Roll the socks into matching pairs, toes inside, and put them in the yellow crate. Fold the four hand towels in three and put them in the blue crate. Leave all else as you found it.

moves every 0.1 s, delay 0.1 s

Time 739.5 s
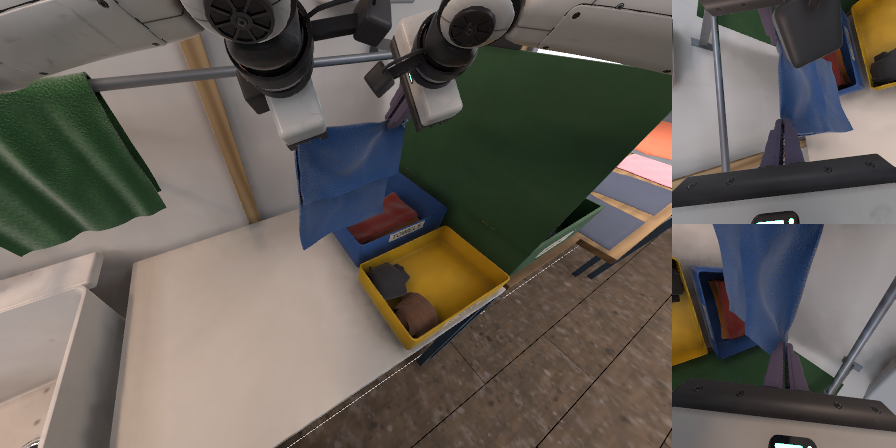C545 R530546370495567574467429562005e599511288 L490541348501566576533571438004e413513293 E500545

R530501514501500500500e516504491 L530501514
R530501514 L530501514
R530500514 L530501514
R530501514 L530501514
R530501514 L530500514
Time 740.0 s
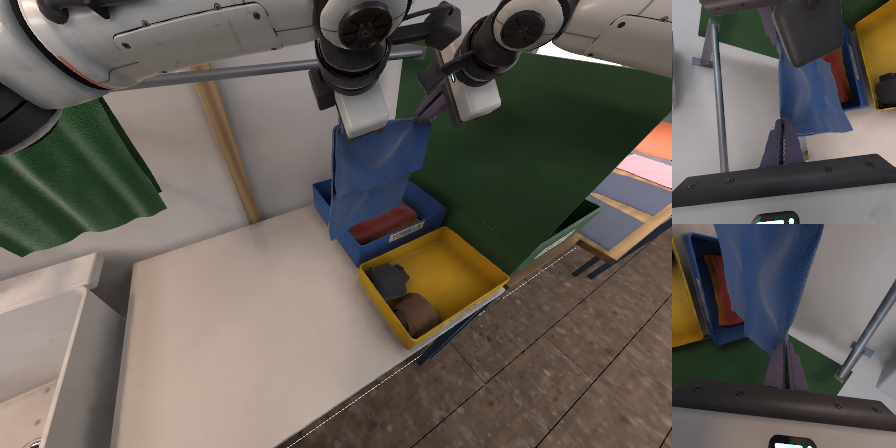C545 R547547378495566575467428562005e609516283 L506543356501565576533571438004e430512297 E500545

R530501514 L530500513
R530500514 L530501513
R529501514 L529502513
R521509509 L521509509500500500500
R512516504500500500500 L513516504
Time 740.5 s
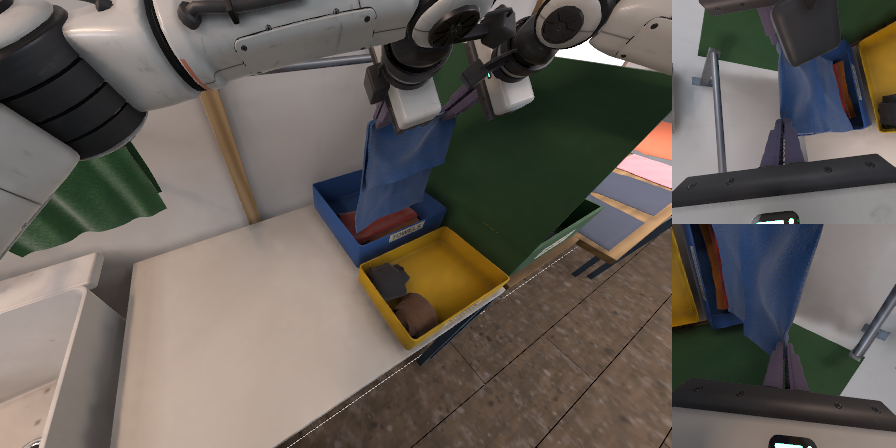C545 R563548385495567574467428562005e614520280 L523544364501565576533571438004e448513298 E500545

R508519502500500499500 L508519502500501499500e505508502
R508520502499500499500e503504498 L507519502499501499500e503506501
R505519501 L505519501
R502518500 L502519500
R500519500500500500500 L500519499500500499500
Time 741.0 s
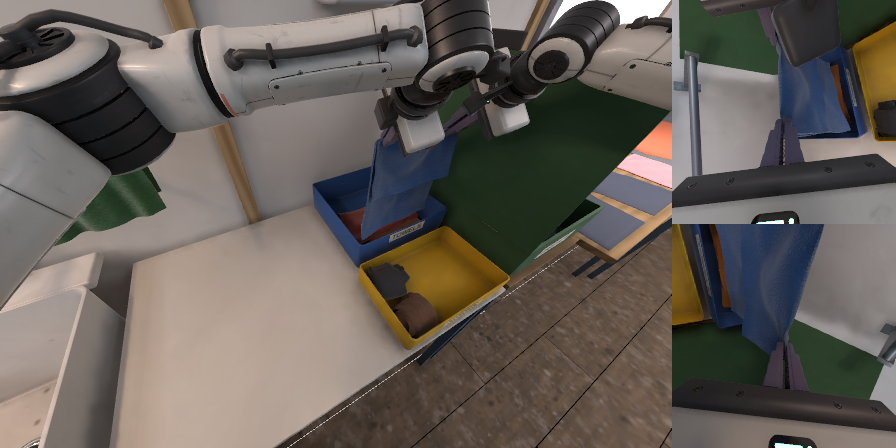C545 R567558386495568573466430563005e616523279 L527554365502566575533570437004e452517299 E500545

R500519500499500500500 L500519500
R500519500 L500519500499500500500
R500518500 L500518500
R500511500500500500500 L500511500
hold
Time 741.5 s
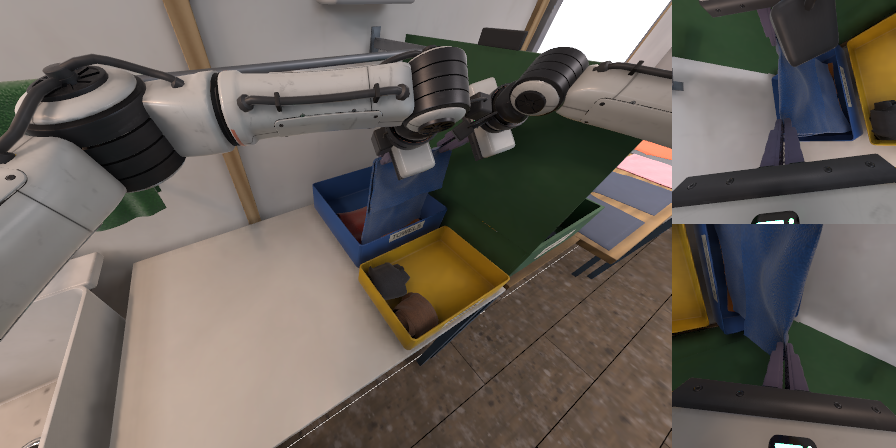C545 R567568386496568573466430563005e617527279 L527564365503567574534569436004e451523300 E500545

hold
hold
hold
R500499499
L500499499
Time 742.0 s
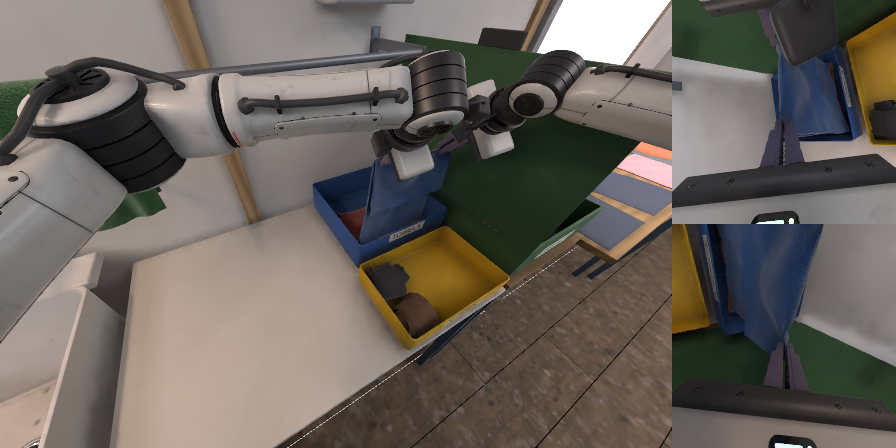C545 R567569386496569573466431564005e617527279 L527565365503567574534569436004e451523300 E500545

hold
hold
hold
hold
hold
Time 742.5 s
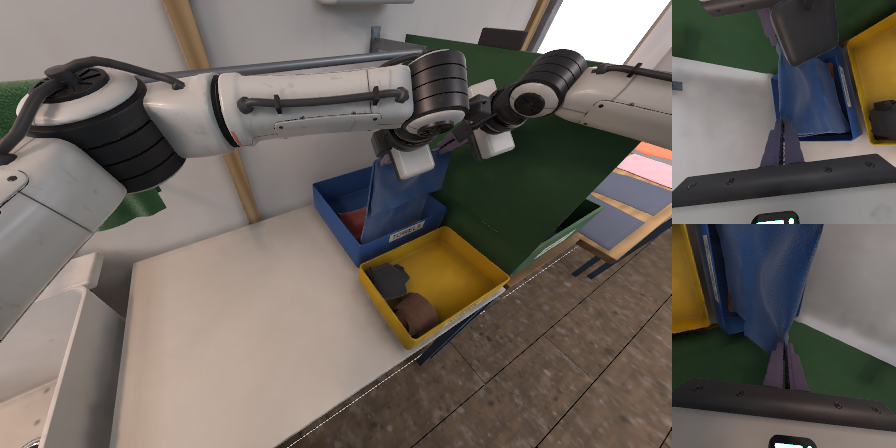C545 R567569386496569573466431564005e617527279 L527564365503567574534569436004e451523300 E500545

hold
hold
hold
hold
hold
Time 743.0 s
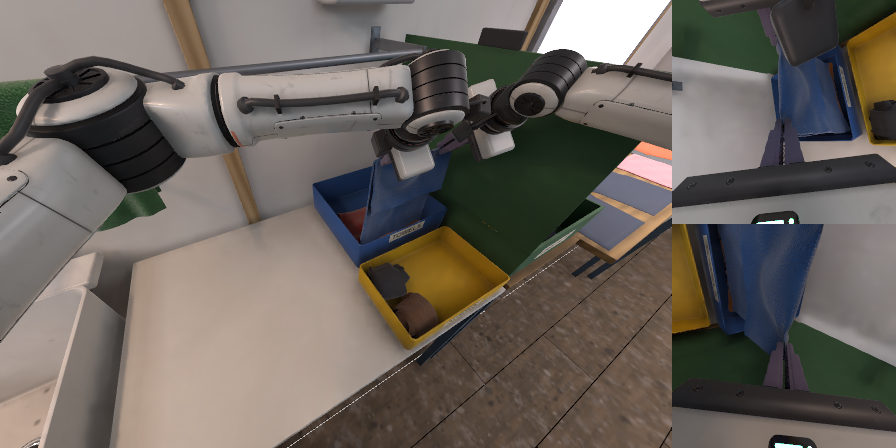C545 R567569386496569573466431564005e617527279 L527564365503567574534569436004e451523300 E500545

hold
R501508501 L500509502
R501515503 L500517503
R498514508 L498515507
R495509511 L495509511
R494506512 L494507512
